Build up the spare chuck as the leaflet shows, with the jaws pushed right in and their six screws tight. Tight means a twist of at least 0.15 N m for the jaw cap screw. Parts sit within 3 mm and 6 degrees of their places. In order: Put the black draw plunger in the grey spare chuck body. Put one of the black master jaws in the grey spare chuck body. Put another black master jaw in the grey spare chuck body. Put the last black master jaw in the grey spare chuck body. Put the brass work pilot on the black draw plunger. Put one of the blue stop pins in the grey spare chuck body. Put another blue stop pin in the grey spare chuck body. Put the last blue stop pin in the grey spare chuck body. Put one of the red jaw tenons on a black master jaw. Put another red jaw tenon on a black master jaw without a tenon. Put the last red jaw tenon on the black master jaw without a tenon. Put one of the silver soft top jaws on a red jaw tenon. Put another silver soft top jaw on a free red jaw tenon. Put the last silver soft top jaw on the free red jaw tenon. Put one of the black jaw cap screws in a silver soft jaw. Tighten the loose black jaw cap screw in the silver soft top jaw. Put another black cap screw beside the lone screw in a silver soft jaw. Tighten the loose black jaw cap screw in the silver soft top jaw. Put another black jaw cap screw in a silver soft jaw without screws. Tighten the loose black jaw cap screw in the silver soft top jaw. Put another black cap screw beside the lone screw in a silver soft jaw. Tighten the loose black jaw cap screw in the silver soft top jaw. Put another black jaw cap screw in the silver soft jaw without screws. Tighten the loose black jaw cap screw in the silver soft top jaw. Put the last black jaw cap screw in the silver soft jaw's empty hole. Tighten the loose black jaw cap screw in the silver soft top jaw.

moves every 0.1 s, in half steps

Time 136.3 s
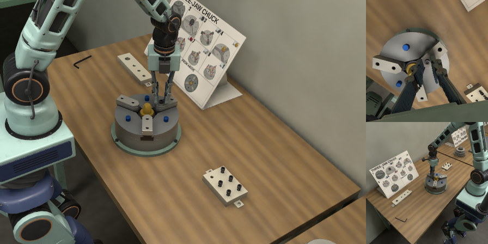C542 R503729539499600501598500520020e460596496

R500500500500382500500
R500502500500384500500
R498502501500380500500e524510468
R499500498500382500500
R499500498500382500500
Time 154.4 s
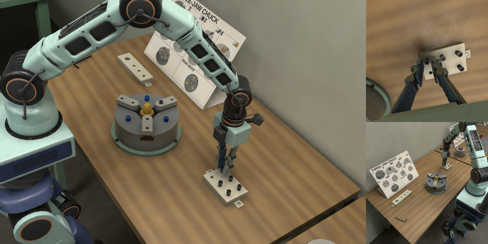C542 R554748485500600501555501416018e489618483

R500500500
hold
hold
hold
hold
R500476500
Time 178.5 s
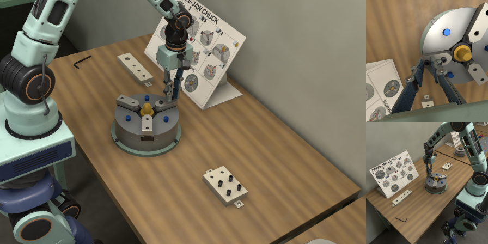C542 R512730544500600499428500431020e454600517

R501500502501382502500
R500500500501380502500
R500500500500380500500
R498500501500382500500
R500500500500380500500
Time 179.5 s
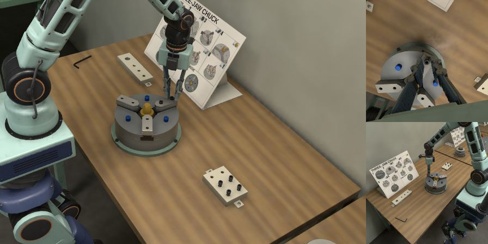C542 R512730544499600501599501486020e464599502

R498500501500380500500
R498500501500380500500
R500500500500380500500
R500500500500380500500
R500500500500382500500
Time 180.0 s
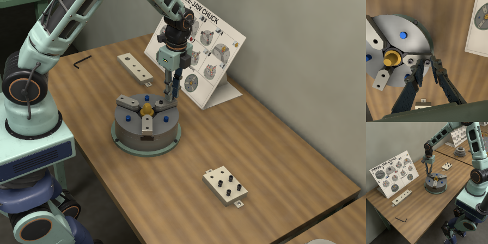C542 R512729544499600500556501583020e470601495

R500500500500382500500e525514464
R499502498500382500500
R501500498500386500500
R500500500500412500500
R500500500500442500480
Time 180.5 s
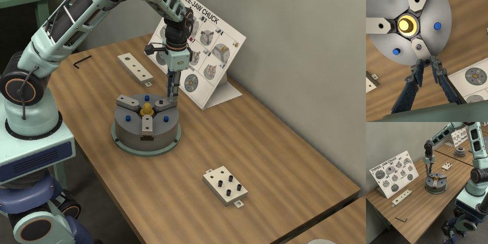C542 R512729544499600499463500593020e476605487

R498502501500472500500
R500500500500492500500
hold
hold
hold
R500500500500534500500
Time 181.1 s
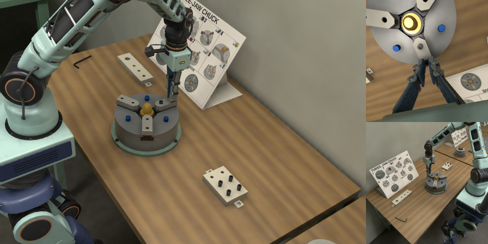C542 R512730544499600499456500590010e477605486

R500500500500568500500
R500500500500594500500
R500500500500608500500
R500500500500614500500
R502500499500616500500
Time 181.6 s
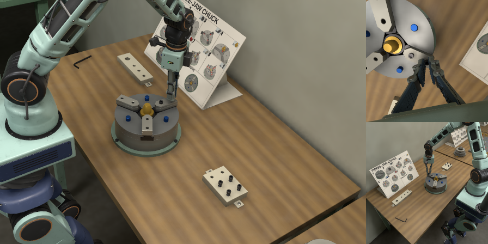C542 R512730545499600500541500591010e472602492

R501500498500614500500
R501500498500614500500
R501500498498618501500
R501500498498616501500
R501500498498616501500
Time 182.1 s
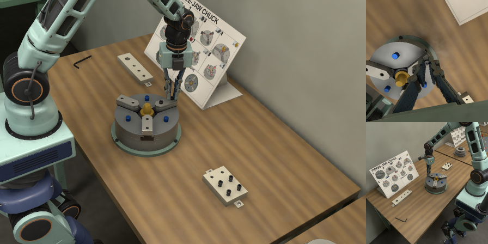C542 R512730545499600501600501507010e466600500

R499500498498616501500
R499500498498616501500
R499500496500616500500
R499500496500616500500
R499500498498614501500
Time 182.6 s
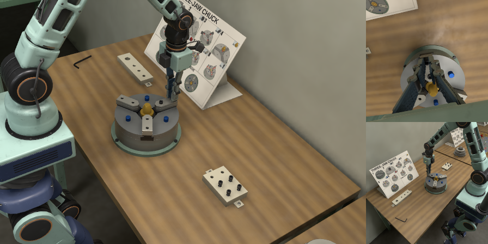C542 R512730545500600501552501415010e461599507

R499500498498616501500
R499500498500614500500
R499500498500616500500
R498500499500616500500
R498500499500614500500
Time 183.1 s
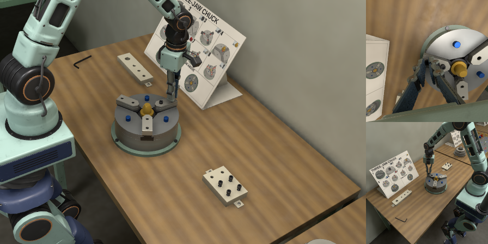C542 R512730544500600500449500414010e456599514

R498500499500614500500
R498500499500616500500
R498500499500614500500
R498500499500616500500
R499500498500612500500
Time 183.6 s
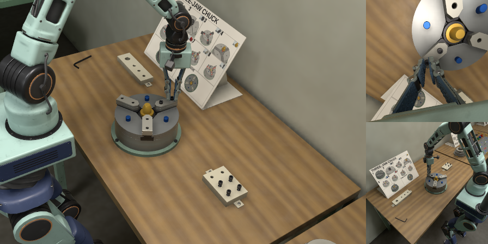C542 R512730544500600500400500505010e451601522

R500500500498604501500
R500500500498588501500
R500500500500568500500
R500500500500550500500
R500500500500536500500
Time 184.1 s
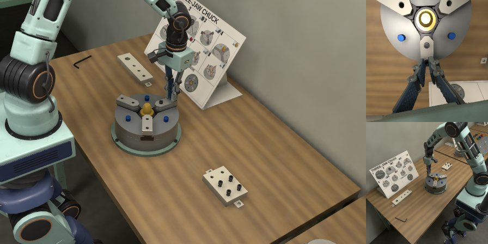C542 R512730544499600500430500572010e448603528

R500500500500526500500
R499500498500518500500
R500500500500516500500
R500500500500516500500
R500500500500514500500
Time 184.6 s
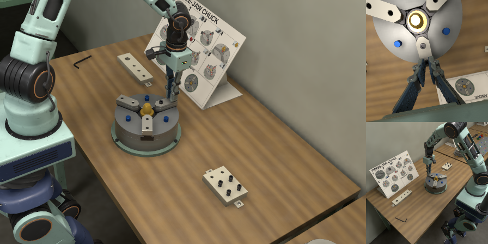C542 R512730544499600500445499583011e447604529

R500500500500510500500
hold
hold
R500500500500500500514
R500500500500500500509
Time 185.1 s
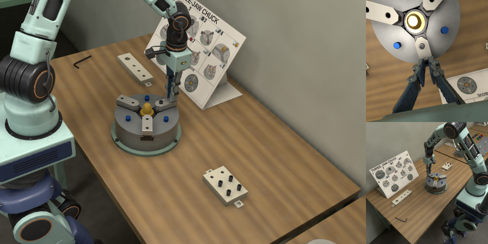C542 R512730544499600500448499585011e447604529

hold
hold
R501496498
R507480488500488500500
R513466473500472500500
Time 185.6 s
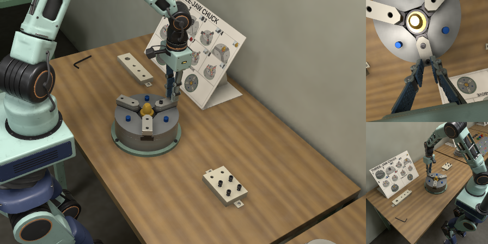C542 R513728543499600500445499583020e447603528

R529468446500448500500
R542478422500422500507
R549488409500408500500
R549492407500402500500
R546494412500398500500
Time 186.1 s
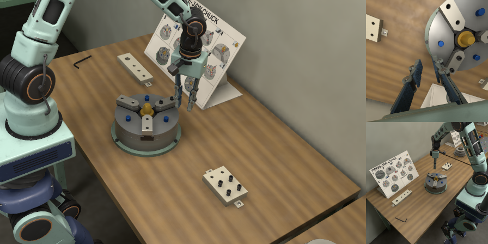C542 R523723523499600500404499527027e455599514

R543498417500398500500
R543500417499398498500
R544500419499400498500
R544502419499398498500
R544506419500398500500
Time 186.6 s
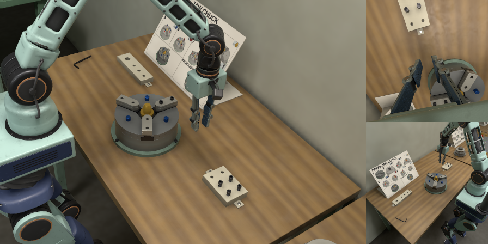C542 R535722501500600500422500438027e465599500

R543512417498398501500
R544518419499398498500
R542528420499398498500
R540538420500400500500
R537558431500406500500
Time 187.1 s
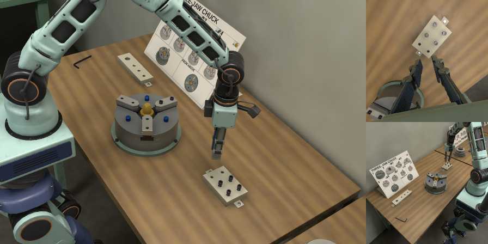C542 R546729479500600501506501400027e477606485

R530572446499414498500
R516570468499434498500
R505552488499460498500
R501528498499480498500
hold
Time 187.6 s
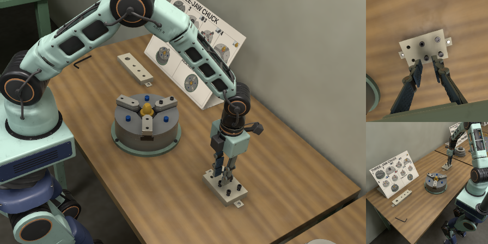C542 R550744471500600501555501416027e486614476

hold
R501500502
hold
hold
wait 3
R502512501500500500503
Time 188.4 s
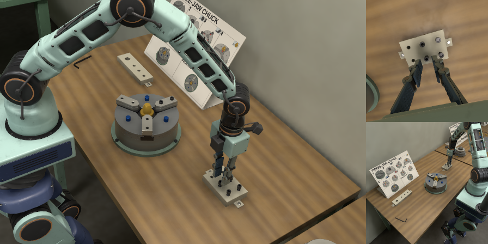C542 R550744471500600501555501416027e486614476

R503522503500500500493
R503522503
R501516502
R500510500
hold
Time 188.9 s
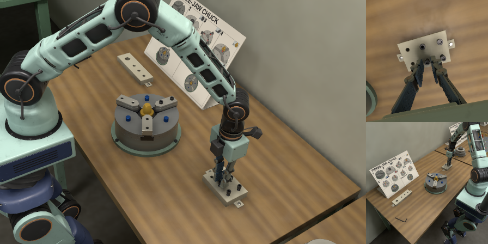C542 R551748472500600501555501416020e488617477

hold
R500498500500500500480
hold
R500500500
hold
